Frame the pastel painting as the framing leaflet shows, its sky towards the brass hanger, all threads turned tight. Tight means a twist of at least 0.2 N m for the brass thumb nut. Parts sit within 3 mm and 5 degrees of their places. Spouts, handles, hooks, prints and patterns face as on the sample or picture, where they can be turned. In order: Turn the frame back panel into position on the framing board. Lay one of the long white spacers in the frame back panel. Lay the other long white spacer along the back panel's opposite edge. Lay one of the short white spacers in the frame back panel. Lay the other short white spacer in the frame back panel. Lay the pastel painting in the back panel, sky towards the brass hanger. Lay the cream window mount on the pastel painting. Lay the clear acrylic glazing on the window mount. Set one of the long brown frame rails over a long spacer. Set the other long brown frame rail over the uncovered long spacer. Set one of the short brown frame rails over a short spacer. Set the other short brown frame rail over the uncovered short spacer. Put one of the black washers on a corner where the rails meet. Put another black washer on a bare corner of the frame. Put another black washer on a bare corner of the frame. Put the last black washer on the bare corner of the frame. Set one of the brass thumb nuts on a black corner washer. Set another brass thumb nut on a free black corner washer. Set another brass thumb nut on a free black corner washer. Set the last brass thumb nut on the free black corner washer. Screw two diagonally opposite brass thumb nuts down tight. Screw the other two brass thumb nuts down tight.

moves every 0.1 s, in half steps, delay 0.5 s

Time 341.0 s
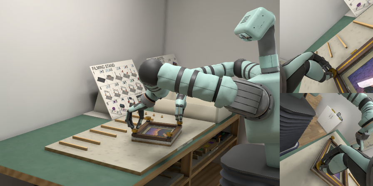C512 R550621690500600500470500405009t513529605i520550606m505550605e626565729 L499621654500600501599500486008t513471604i520450606m505450605e513551578

R501506502502606499500 L500508497499606498500
R501506502500600500500i500502500 L499508498499600498500i500502499
R502506499498594501500 L499506498499596498500
R502506499498596501500 L499506498499596498500i500503500
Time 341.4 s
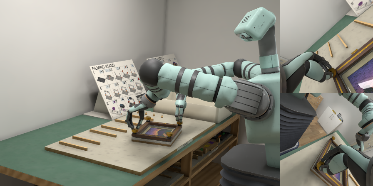C512 R550622690500600500455500411008t513528605i520548605m505550605e626565729 L499622654499600500596501471008t513471604i520449606m505450605e513552579

R502504499498598501500i500503501 L499506498499596498500e495562488
R500504500500602503500 L499506498500600500500
R500504500500606503500e418500481 L499506498500606500500
R503504500498608501500i500504502m500500501 L499506498500610500500
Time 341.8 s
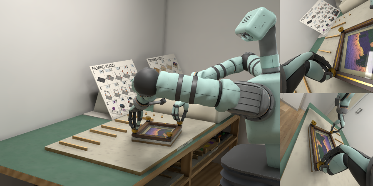C512 R550622690501600501405502468008t513529605i520548605m505549605e634557730 L500622653500600500548500412008t513471604i520449605m505450605e509557563

R502502499500606500500 L502506499500608497500i499501500
R502502499501572502500i501505502 L502504499502572499500
R502504499501528502500m500500501 L503504497500530500500
hold
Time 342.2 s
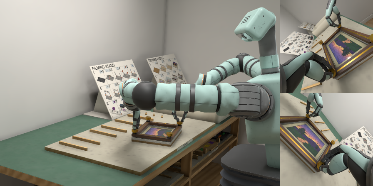C512 R550622690501600500409500541007t513529605i520548604m505550605e627558729 L499622653499600499477499403008t513471604i520451605m505450605e508567560

Ri501506502 Li501499500
hold
Ri501506501 Li501497500
R502498499498492501500t500495500i501512501m500506501 L502498499502490499500t500507500i501491500m500493500
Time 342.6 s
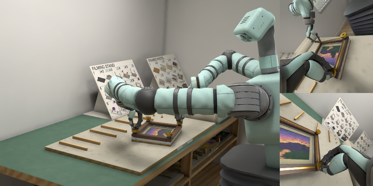C512 R550622690500600501449499586008t512528605i519548605m505550605e610555723 L499622654500600500424500435007t513471604i519451605m505450605e511575575

R502490499498480501500t500489500i501520500m500513500 L502490499502474499500t500514500i501484500m500486500
R502488499498462501500t500488500i500517499m500516500 L505488496503454500500t500514500i501483500m500484500
R503488497498444501500i500505499m500509499 L508490493501438502500t500508500i500492500m500492500e489480444
R505492496500436500500t500496500i500498500m500502500 L510494494500430500500t500502500i499499500m500499500
R504494499500434500500i500495500m500498500 L509496495500428500500
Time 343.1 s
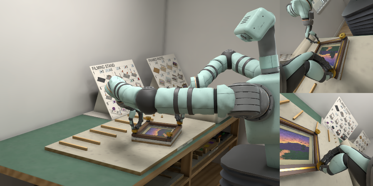C512 R550622690500600501449499586009t513529605i520550606m506550606e609554722 L499622653500600499424499435008t512471604i520451605m505450605e511575576

R502498499498434501500m500498500 L507500496502428499500
R500496500498434501500 L506498498502428499500
R500496500500440500500 L506498498500426500500
R502496499500450500500 L507498496500426500500
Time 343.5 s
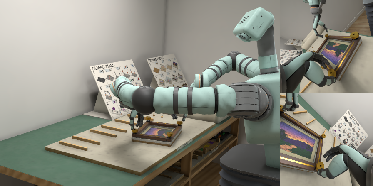C512 R550620690500600500423500564035t513517605i520566605m506564605e617556726 L500620653499600499454499411036t512484604i521435605m505436605e508572565

R502496499498466501500 L509496495502428499500
L507496496501428502500
L506496498501426502500
L506496498500426500500
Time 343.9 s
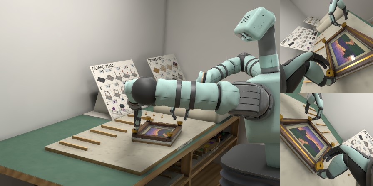C512 R550620690500600501402500520033t513516605i520562605m506562606e629558729 L501621652500600499508499400033t512484605i520437605m505438605e508563558

L506496498500432500500
L507498496500442500500e511484546
L505498496500462500500e510486536
L502496499500484500500
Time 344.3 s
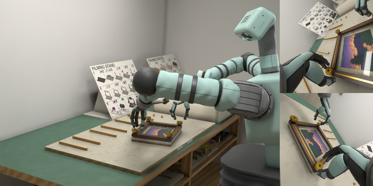C512 R550619690500600500400500500033t513516605i520562605m506562606e634558730 L503621652500600499559500419033t512484605i520437605m505438605e508556560

L500496497
hold
hold
hold
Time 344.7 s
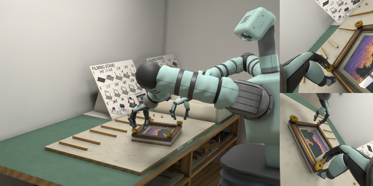C512 R550620690500600500400500500033t513516605i520562605m506562606e634558730 L504621652500600500589500454033t512484605i520437605m505438605e510552570

R502502496 L503502497
R502510496 L503508497
R502516496 L500510497
R500518497 L500510497
R502516499 L502512496
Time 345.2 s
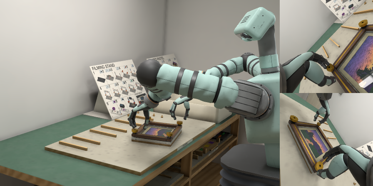C512 R550619690500600500400500500033t513516605i520562605m506562606e634558730 L504620651500600500591500458033t512484605i520437605m505438605e511551572

R502512499 L502514496i500500501
R499506498
L500514497m500499501
hold
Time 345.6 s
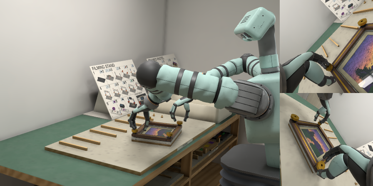C512 R550622690500600500400500500033t513516605i520562605m506562606e633559730 L504622651500600500591500458033t512484605i520438605m505438605e511552572

Li501499501
Lm500498501
Lm500498502
R497496500
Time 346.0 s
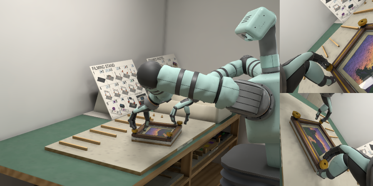C512 R550625690500600500400500500033t513516605i520562605m506562606e633561730 L504622651499600501591502458033t512484605i520438605m505438605e511553572

hold
Li501498501m500497502
L503516497497500497500
Li501497501
Lm500496501
Rt500506500i500494500m500494500
Rt500511500i500489500m500489500 Li501497501m500496501
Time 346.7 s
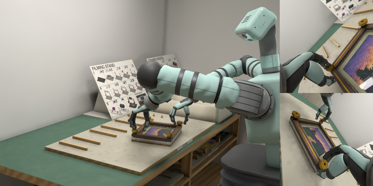C512 R550625690500600500400500500033t513516605i520562605m506562606e632561730 L504622651498600501591502458032t512484605i520439605m505439605e511553572

Rt501509498i499496499m500495498 Lm500496501
Rt500501500i500498500m500499500 Li501497501
Rt501508498i499496499m500495498
Rt502520493i499489497m499488496 Li501496501m500495502
Rt503532487i498483495m499483493
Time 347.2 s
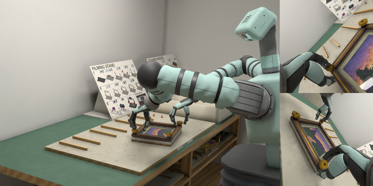C512 R550625690500600500400500500031t513517605i520561605m506561606e632561730 L504622651498600501591502458032t512484605i520439605m505439605e511553572

Rt504534484i497483494m499482492 Lm500495501
Ri497484494
Li502496500
Rt503527489i498487495m499486494
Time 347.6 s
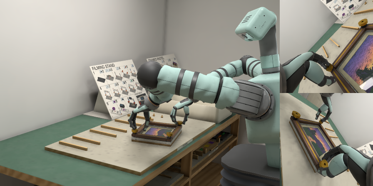C512 R550625690500600500400500500021t513522605i520555605m506556605e632561730 L504622651498600501591502458032t512484605i520439606m505438605e511553572

Rt503523491i498489496m499488495
Rt503522492
R499498498500506500500t502521493i498490497m500489496 Lm500496502
R500498500500518500500i498491497e492496499
R500498500500524500500
R497498500502526499500t503520493
R498498501500528500500t505523491i498489496m500487494 Li501496501
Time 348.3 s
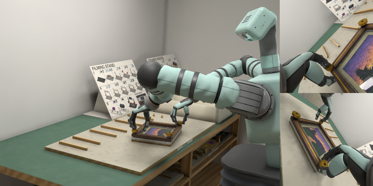C512 R550625690500600500400500500018t512523604i521553605m505555605e632561730 L504622651498600501591502458033t512484605i520438605m505438605e511553572

R500498500500528500500t506527490i497488496m499486494
R500498500500528500500t507530487i497486495m499484493
R498498501500528500500t508531486i497485494m499483492 Li501496502
R498498501502528499500m499483492
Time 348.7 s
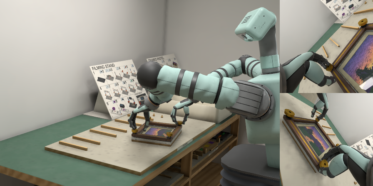C512 R550625689500600500401500514019t510523604i521553605m505556606e631561730 L504622651498600501591502458033t512484605i520438605m505438605e511553572

R500498500502528499500 Lm500496502
R500500500500528500500t509530487i496486495 L500516497m500496502
R500500500500530500500t509529488i496487495
R500498500500534500500
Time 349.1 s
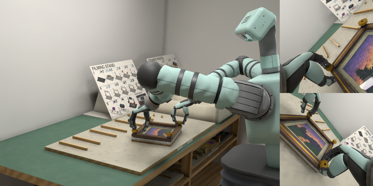C512 R550625689500600500406500534018t509524604i520553605m505556606e627562729 L504622651498600501591502458033t512484605i520438605m505438605e511553572

R501500502500538500500t509527489m500484493 Li501496500
R501500502499532498500
R503500503500516497500t505526489i498487495 Li501495500
Rt504526489
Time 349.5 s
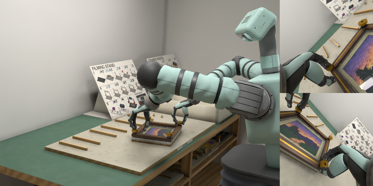C512 R550625689500600500415499553018t509524604i521553605m505556606e622562728 L504622651498600501591502458033t512484605i520438606m505438606e511553572

R504500502500502500500
hold
hold
R503498503t501514496i499494498m499491497
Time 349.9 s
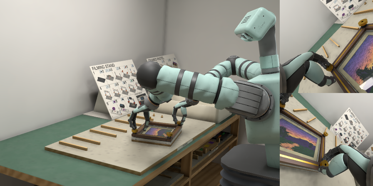C512 R549625689500600500430500571017t514524604i520552605m506556606e616562726 L504622651498600501591502458033t512484605i520438606m506438605e511553572

R503496503t500499500i500499500m500499500
Ri500501500m500501500
Rt500499500i499502500m500501500
Rt500499500i499502500m500502500 Lm499496501
R500498500499492498500t500498500i499502500m500502500
R500500500499456498500t499494499i499506499m500505499e540502513
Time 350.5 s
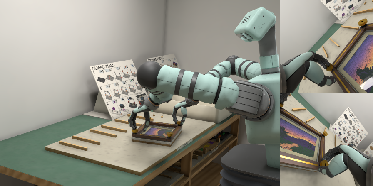C512 R550625689499600500430499572017t514524604i521552605m506556606e615562726 L504622651498600501591502458033t512484605i520438605m506438605e511553572

R502500499499416498500i499507499m499503499
R502498499500398500500t499496500i500505500 Lm500497502
R500498500501400502500t499499501i500502501
R497496500500436503500
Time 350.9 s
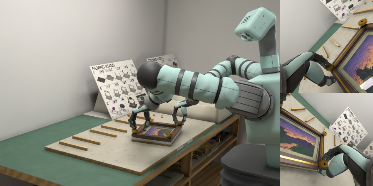C512 R550625690500600500431499572023t514522605i521556605m506559606e615561726 L504622651498600501591502458033t512484605i520438605m505437605e511553572

Rt500501500i500499500
Rm500499500
hold
Rt500503500i500498500m500497500
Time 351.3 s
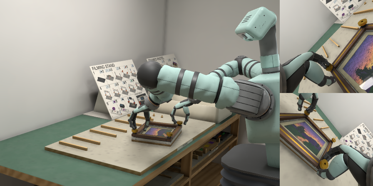C512 R550625689501600500404501528033t513516604i520562605m505562605e628562729 L504622651498600501591502458034t512484605i520437605m505437605e511553572

Rt500509500i500492500m500492500 Lm500498502
Rt500503500i500497500m500498500
Rt501513497i499494499m500494498
Rt502524491i498490497m500489495
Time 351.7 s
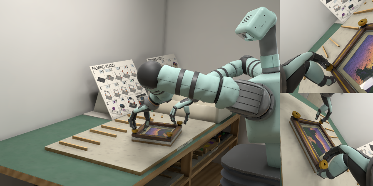C512 R550625690500600500400500500032t513517604i520561605m505562605e632561730 L504622651498600501591502458033t512484605i520438605m505437605e511553572

Rt503532486i498485495m499484493
hold
Rt502531486i498485495m499484493
Rm500484493
R498498501
hold
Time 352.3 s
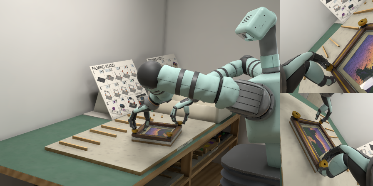C512 R550625689500600500400500500019t514524604i519555605m505556604e632561730 L504622651498600501591502458033t512484605i520438605m505438605e511553572

hold
R498498501500512500500
R498498501500522500500
R498498501500526500500
R498500501500528500500
R500500500502528499500
R500498503502528499500
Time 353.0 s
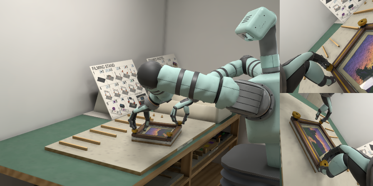C512 R550625690500600500400500502017t514525604i519554605m504556604e632561730 L504622651498600501591502458033t512484605i520438605m505438605e511553572

R500500503500530500500e478496495 Li501496500
R500500503500530500500
R501500504500528500500i498488495m499481492 Lm499498501
R501500504502528499500 Li500497501
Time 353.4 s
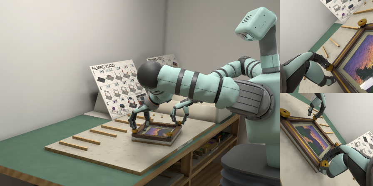C512 R550625689500600500402500521017t512525604i520553604m505557605e630562730 L504622651498600501591502458033t512484605i520438605m506438605e511553572

R501500504502532499500
R504500505500534500500t510530487i498489496
R504500505500538500500
R504500505502538499500 Li500498501m500498502
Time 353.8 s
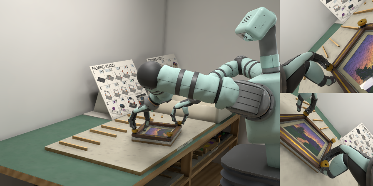C512 R550625689500600500409500541017t508525603i520552604m505558605e625562729 L504622651498600501590502457034t512484605i521437605m506438605e511553572

R503500503502526499500
Rt511529486i496485494
hold
Rt512529486
